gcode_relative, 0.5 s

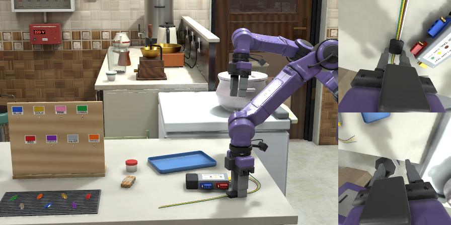R 501 -210 1020, 7 22 -97, 42 -89 -17, 58. L 519 259 813, 0 0 -100, 40 -92 0, 32. Camera 633 1769 1456, 7 -97 -25, -100 -7 0

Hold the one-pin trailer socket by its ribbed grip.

T1 G91 G1 X1.5 Y44.0 Z-9.8 A3.6 B-2.2 C8.1 S58.0
T2 G91 G1 X-4.5 Y-3.9 Z31.6 A0.0 B0.0 C-7.1 S0.0
